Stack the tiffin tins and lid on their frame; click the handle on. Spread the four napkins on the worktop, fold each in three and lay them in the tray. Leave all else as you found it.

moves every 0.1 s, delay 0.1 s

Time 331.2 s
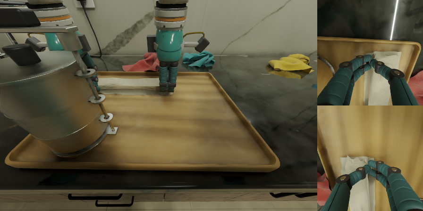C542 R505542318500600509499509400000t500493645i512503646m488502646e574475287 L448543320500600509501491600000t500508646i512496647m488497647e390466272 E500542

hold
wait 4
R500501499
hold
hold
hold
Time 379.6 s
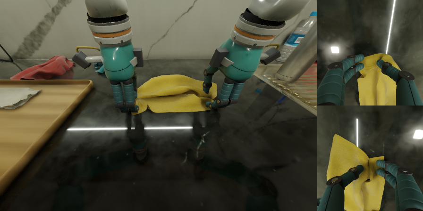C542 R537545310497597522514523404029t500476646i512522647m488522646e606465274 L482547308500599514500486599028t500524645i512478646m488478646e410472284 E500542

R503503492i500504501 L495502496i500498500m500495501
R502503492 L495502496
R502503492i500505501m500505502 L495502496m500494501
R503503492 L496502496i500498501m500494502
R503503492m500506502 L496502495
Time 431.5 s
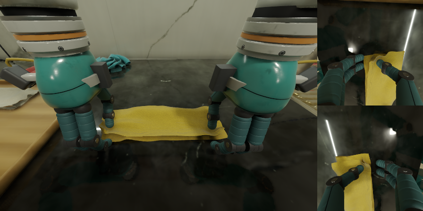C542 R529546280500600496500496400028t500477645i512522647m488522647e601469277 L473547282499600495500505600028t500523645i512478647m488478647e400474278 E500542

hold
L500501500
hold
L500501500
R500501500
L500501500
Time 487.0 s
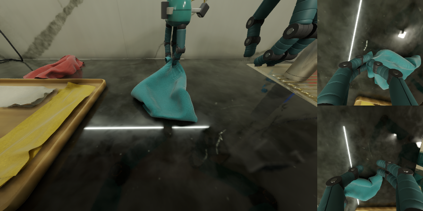C542 R546517300500600501501501400030t500476645i512523646m488523646e611450263 L509532334500600500526499403000t500504645i512494648m488489646e455467283 E500542

hold
hold
hold
hold
R500500500500500501500 L499492499500497500500
R500500501500501502500 L498483498500494500500
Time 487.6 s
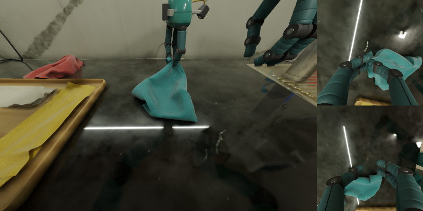C542 R546517300500600501501501400030t500476645i512523646m488523646e611450263 L510532335500600500527500404000t500504645i512494648m488489646e456468283 E500542

R500500501500501502500 L496474496500492500500
R500500500500502503500 L496468494500490500500
R499500500500502503500 L495465494500489500500
R499500501500501503500 L495465494500489500500
R499500501500501503500 L495465494499488500500
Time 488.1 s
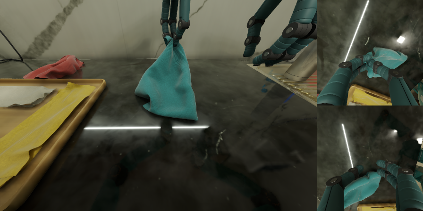C542 R546517300495600501498501400030t500476645i512523646m488523646e612450262 L508516332500600501543501410000t500504645i512494648m488489646e451460284 E500542

R500500501501502503500 L496466494499488500500
R500500500501502504500 L496471495500489500500
R500500500500502504500 L497477495500489500500
R500500501500501503500 L497484498500488500500
R499500501500501503500 L497489499499487500500
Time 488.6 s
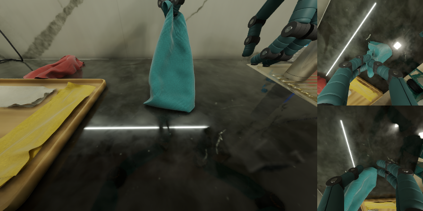C542 R546517301489599502495501400030t500476645i512523646m488523646e615451260 L506501330501600501561500421000t500504645i512494648m488489646e447450283 E500542

R499500501500502503500 L498491499499487500500
R500499501500502503500 L498491499500488500500
R500499501500501504500 L498491499500488500500
R500500501501501504500 L498492498500488500500
R500501500500502503500 L498492499500488500500
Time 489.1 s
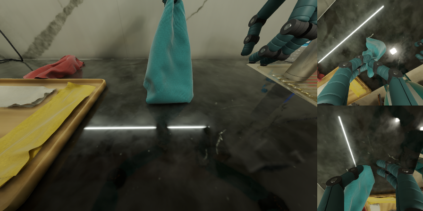C542 R545516301482598502492501400030t500476645i512523646m488523646e617452258 L505495329501600500579500439000t500504645i512494648m488489646e446447283 E500542

R499500500500502503500 L497491499499487500500
R499500501500502503500 L497491499499487500500
R500500501500501503500 L498491498500488500500
R500500501501501503500 L498491498500488500500
R499500501501502504500 L498491499500488500500
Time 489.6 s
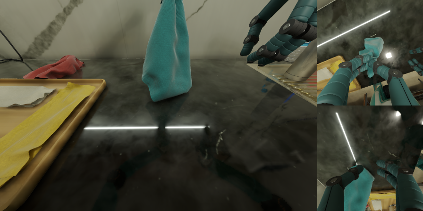C542 R545516302477597503489501401030t500476645i512523646m488523646e618453256 L503490328501600500592500460000t500504645i512494648m488490646e445444282 E500542

R499500500500502504500 L498492499500488500500
R500500500500501503500 L498492499500487500500
R500500500500501503500 L497491499500487500500
R499500501500502503500 L497491499500488500500
R499500501500502503500 L498492499499488500500
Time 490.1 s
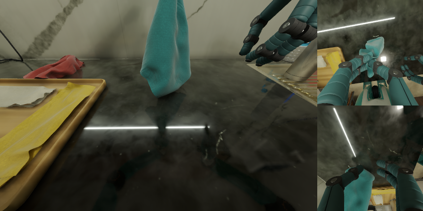C542 R544516302471595505486500401030t500476645i512523646m488523646e620453254 L502485328500600501599500483000t500504645i512494648m488490646e444441281 E500542

R500500501500502503500 L498492499499488500500
R500500500500501503500 L499493499500491500500
Re502497497 L499495499500493500500
R500500500500500501500
L499499500
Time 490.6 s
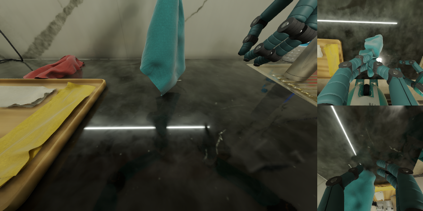C542 R544516302466594505483500401030t500476645i512523646m488523646e621453253 L501482327501600500600499501000t500504645i512494648m488490646e444439281 E500542

hold
hold
hold
hold
hold
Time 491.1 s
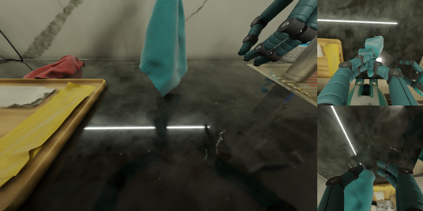C542 R544516302466594505483500401030t500476645i512523646m488523646e622453253 L501482327501600500600499501000t500504645i512494648m488490646e444439281 E500542

L500501501
hold
hold
hold
hold
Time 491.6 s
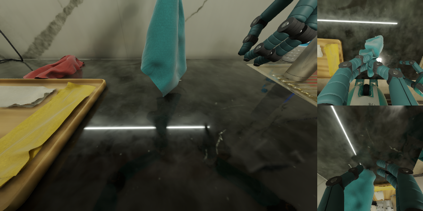C542 R544516302466594505483500401030t500476645i512523646m488523646e622453253 L501482327501600500600499501000t500504645i512494648m488490646e444439281 E500542

hold
hold
hold
L500500500500497500500
L500500500500494500500
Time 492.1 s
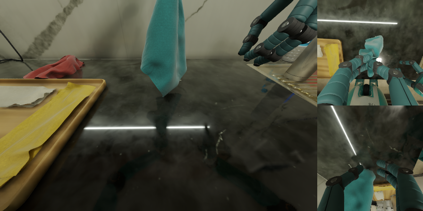C542 R544516302466594505483500401030t500476645i512523646m488523646e622453253 L501482327501600500600499501000t500504645i512494648m488490646e444439281 E500542

L499499500500491500500
L499499500500488500500
L499500500500487500500
L499500500500487500500
L499500500500487500500
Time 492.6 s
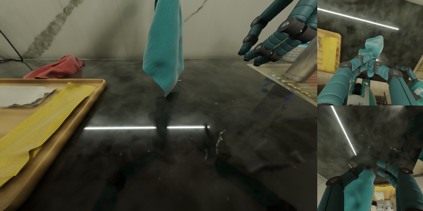C542 R544516302466594505483500401030t500476645i512523646m488523646e622453253 L501482327500600500598499521000t500504645i512494648m488490646e444439281 E500542

L499500500500487500500
L499500500500488500500
L499500500500488500500
L499500500500487500500
L499500500500487500500
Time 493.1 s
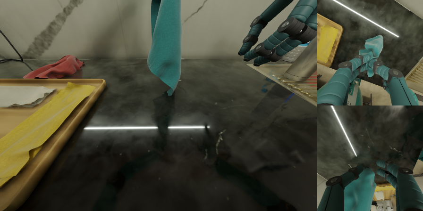C542 R544516302466594505483500401030t500476645i512523646m488523646e622453253 L500482327500600501590499544000t500504645i512494648m488490646e443438281 E500542

L499500500500487500500
L499500500500488500500
L499500500499488500500
L499500500499487500500
L500500499500487500500
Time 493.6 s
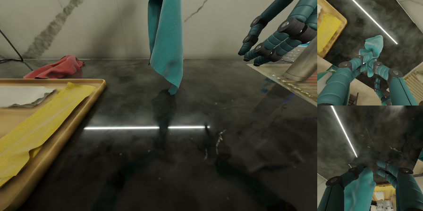C542 R544516302466594505483500401030t500476645i512523646m488523646e622453253 L499482327500600500578500563000t500504645i512494648m488490646e443438280 E500542

L500499499500488500500
L499499500500487500500
L499500500500487500500
L499500500500488500500
L499500500500488500500
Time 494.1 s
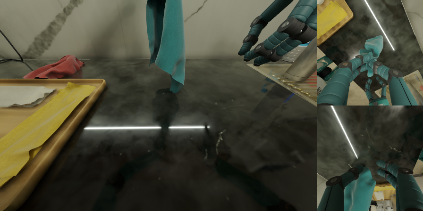C542 R544516302466594505483500401030t500476645i512523646m488523646e622453253 L499482327500600500558500581000t500504645i512494648m488490646e442437280 E500542

L499500500500487500500
L499500500500487500500
L499499500500487500500
L499499500500487500500
L499500500500488500500
